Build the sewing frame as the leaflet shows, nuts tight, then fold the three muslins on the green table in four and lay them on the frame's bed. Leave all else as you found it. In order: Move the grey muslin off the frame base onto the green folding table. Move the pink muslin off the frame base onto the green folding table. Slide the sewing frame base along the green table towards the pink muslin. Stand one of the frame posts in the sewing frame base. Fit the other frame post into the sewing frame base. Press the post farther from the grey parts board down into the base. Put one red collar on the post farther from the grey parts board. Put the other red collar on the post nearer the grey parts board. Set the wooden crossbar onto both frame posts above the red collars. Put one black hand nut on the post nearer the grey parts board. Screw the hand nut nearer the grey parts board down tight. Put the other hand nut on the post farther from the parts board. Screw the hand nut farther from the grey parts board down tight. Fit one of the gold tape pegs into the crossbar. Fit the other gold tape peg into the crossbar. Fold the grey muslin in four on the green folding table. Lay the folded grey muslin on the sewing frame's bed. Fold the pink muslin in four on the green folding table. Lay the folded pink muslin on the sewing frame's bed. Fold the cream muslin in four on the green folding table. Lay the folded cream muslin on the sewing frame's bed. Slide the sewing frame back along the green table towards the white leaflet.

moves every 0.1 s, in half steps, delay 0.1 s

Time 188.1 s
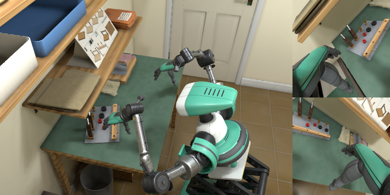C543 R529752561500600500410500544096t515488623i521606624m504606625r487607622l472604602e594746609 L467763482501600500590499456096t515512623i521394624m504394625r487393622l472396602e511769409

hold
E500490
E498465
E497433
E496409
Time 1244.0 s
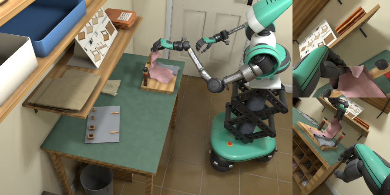C543 R608799712445582483422443476029t515525624i521569625m504569625r488570622l473571609e730748750 L518764662431571515569571484000t515461625i522448626m504449626r488453621l472451609e611779582

hold
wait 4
L502504500500502502500
L504508499500504502500
L506516497500506502500
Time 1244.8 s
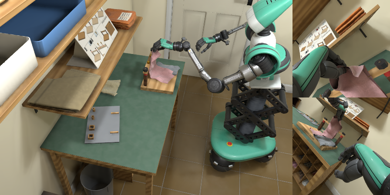C543 R608799712445582483422443476029t515525624i521569625m504569625r488570622l473571609e730748750 L518764662431570516568571484000t515461625i522448626m504449626r488453621l472451609e611779582

L507520495503508504500
L511526494503508504500
L513526494501508506500
L515526493501508506500
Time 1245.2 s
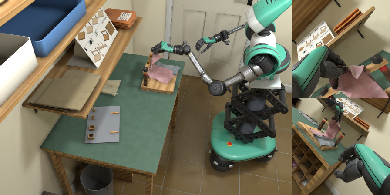C543 R608799712445582483422443476029t515525624i521569625m504569625r488570622l473571609e730748750 L520768661430568520566573481000t515461625i522448626m504449626r488453621l472451609e613782578

L517528493501508506500
L517528491503506506500
L517526491503506506500
L518524489503504506500
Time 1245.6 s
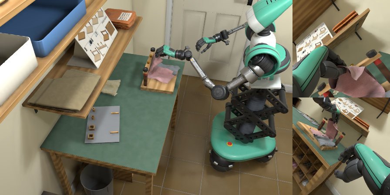C543 R608799712445582483422443476029t515525624i521569625m504569625r488570622l473571609e730748750 L523774659428565525561576479000t515461625i522448626m504449626r488453621l472451609e617786573

L518524489501504506500
L520526488501504504500e518512477
L521524490501504506500
L520524488503504506500
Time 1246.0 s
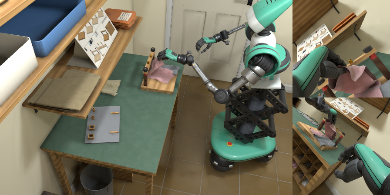C543 R608799712445582483422443476029t515525624i521569625m504569625r488570622l473571609e730748750 L527779657427562527558578478000t515461625i522448626m504449626r488453621l472451609e621790569

L520524488503504506500
L518524489501504504500
L519524491501504504500
L519524491503504504500
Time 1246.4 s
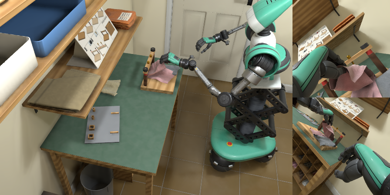C543 R608799712445582483422443476029t515525624i521569625m504569625r488570622l473571609e730748750 L531784655425559530554581478000t515461625i522448626m504449626r488453621l472451609e626793565

L519526491503504504500
L519524491501504504500
L521524490501502504500
L521524490503502504500
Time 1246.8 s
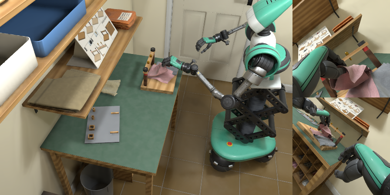C543 R608799712445582483422443476029t515525624i521569625m504569625r488570622l473571609e730748750 L535789653424556533551583477000t515461625i522448626m504449626r488453621l472451609e632796562

L519524491503504504500e524510488
L517520491
L515518491501502504500
L511514494
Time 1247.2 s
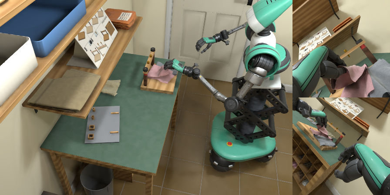C543 R608799712445582483422443476029t515525624i521569625m504569625r488570622l473571609e730748750 L538794651424554535549584478000t515461625i522448626m504449626r488453621l472451609e637798560

L508510497500502502500
L504504497
hold
hold
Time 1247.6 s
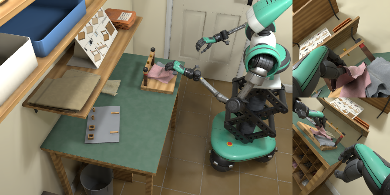C543 R608799712445582483422443476029t515525624i521569625m504569625r488570622l473571609e730748750 L540796650423553536548585477000t515461625i522448626m504449626r488453621l472451609e640799560

hold
L504502499
L506506499
L510510496
L511514496
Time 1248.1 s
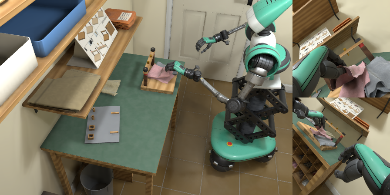C543 R608799712445582483422443476029t515525624i521569625m504569625r488570622l473571609e730748750 L540796650423553536548585477000t515461625i522448626m504449626r488453621l472451609e641800560

L511516496
L510516496
L509516494
L511516494
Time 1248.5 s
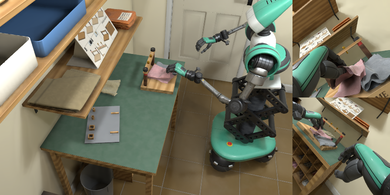C543 R608799712445582483422443476029t515525624i521569625m504569625r488570622l473571609e730748750 L543800649423553536548585477000t515461625i522448626m504449626r488453621l472451609e644801559

L511514496
L510516498
L508514499
L506512497
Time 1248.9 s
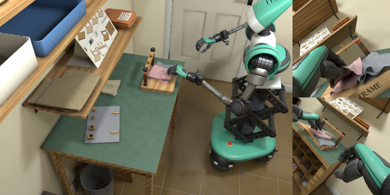C543 R608799712445582483422443476029t515525624i521569625m504569625r488570622l473571609e730748750 L545803648423553536548585477000t515461625i522448626m504449626r488453621l472451609e647802559

hold
hold
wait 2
L498502498
L496506499
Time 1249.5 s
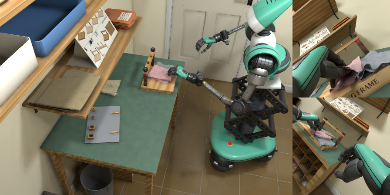C543 R608799712445582483422443476029t515525624i521569625m504569625r488570622l473571609e730748750 L545804648423553536548585477000t515461625i522448626m504449626r488453621l472451609e649803560

L496508499
L496508499
L495508497
L495508497
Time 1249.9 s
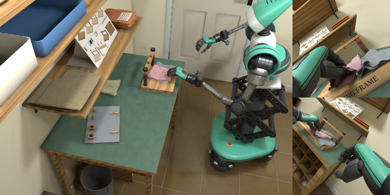C543 R608799712445582483422443476029t515525624i521569625m504569625r488570622l473571609e730748750 L544806648423553536548585477000t515461625i522448626m504449626r488453621l472451609e649803560

L496506499
hold
hold
hold
L500496500t502479492i498512495m500504497r499498501l500498500e493496495
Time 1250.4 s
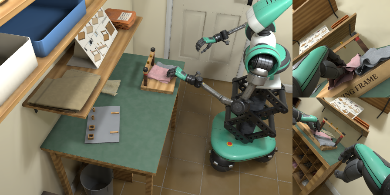C543 R608799712445582483422443476029t515525624i521569625m504569625r488570622l473571609e730748750 L543807647423553536548585477000t515461625i522448626m504449626r488453621l472451609e649803561

L498494500t501493496i499501499m500495499r499491501l499493501
L498494500t500508499i500488500m500485500r500484501l499483501
L498496502t501514499i500484500m500487499r500482500l500481500
L496494503t500517500i500481500m500486500l501487499
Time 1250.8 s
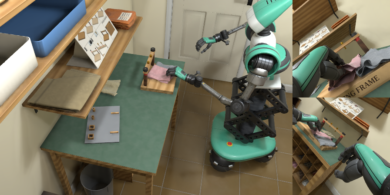C543 R608799712445582483422443476029t515525624i521569625m504569625r488570622l473571609e730748750 L543806647423553536548585477006t515463624i521443626m504440625r487442622l471440610e648802560

L496492501t500510500i500491499m500493500r500492499l501493499
L496492501i500498499l501496500
hold
L498494502t500499500l500499500
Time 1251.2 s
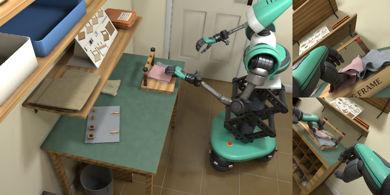C543 R608799712445582483422443476029t515525624i521569625m504569625r488570622l473571609e730748750 L542805648423553536548585477030t515476624i521430625m504431625r487431621l472429609e647802560

L498494500
L506494497
L517496493
L525498490
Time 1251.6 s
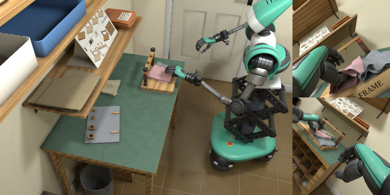C543 R608799712445582483422443476029t515525624i521569625m504569625r488570622l473571609e730748750 L543804648423553536548585477029t515475624i521431625m504431625r487431621l472429609e646802560

L526498487
L530500487
L534498484
L539498481
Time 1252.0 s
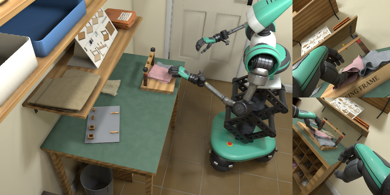C543 R608799712445582483422443476029t515525624i521569625m504569625r488570622l473571609e730748750 L549804645423553536548585477029t515475624i521431625m504431625r487431621l472429609e651802556

L545498480e531494466
L551498479e534494464
L555498476e538492463
L555498476
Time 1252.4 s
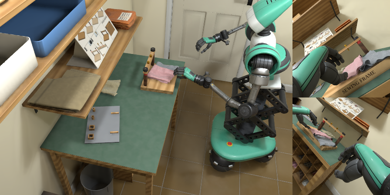C543 R608799712445582483422443476029t515525624i521569625m504569625r488570622l473571609e730748750 L558803640423553536548585477029t515475624i521431625m504431625r487431621l472429609e657801550

L553498477
L545498480
L536498484
L519498491
